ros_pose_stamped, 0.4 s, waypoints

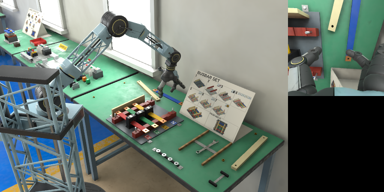R 612 -519 92, 6 12 -99, 80 -60 -2, 76, tips 0 -58 176, 30 125 157, 0 41 171, -30 125 157. Base. Camera -1123 -823 1066, 84 23 -49, 24 -97 -4
pose: {position: {x: 0.6120, y: -0.5189, z: 0.0920}, orientation: {x: -0.892, y: -0.446, z: -0.057, w: 0.041}}
gripper: {position: 0.0756}
thumb: {thumb_x: 0.0000, thumb_y: -0.0579, thumb_z: 0.1762}
index: {index_x: 0.0303, index_y: 0.1248, index_z: 0.1570}
middle: {middle_x: 0.0000, middle_y: 0.0410, middle_z: 0.1713}
ring: {ring_x: -0.0303, ring_y: 0.1248, ring_z: 0.1570}
base: {forward: 0.0000, left: 0.0000, turn_left: 0.000}

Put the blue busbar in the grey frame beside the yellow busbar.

pose: {position: {x: 0.6920, y: -0.5123, z: 0.0576}, orientation: {x: -0.893, y: -0.451, z: -0.004, w: 0.009}}
gripper: {position: 0.0503}
thumb: {thumb_x: 0.0000, thumb_y: -0.0429, thumb_z: 0.1662}
index: {index_x: 0.0303, index_y: 0.1247, index_z: 0.1571}
middle: {middle_x: 0.0000, middle_y: 0.0305, middle_z: 0.1601}
ring: {ring_x: -0.0303, ring_y: 0.1251, ring_z: 0.1567}
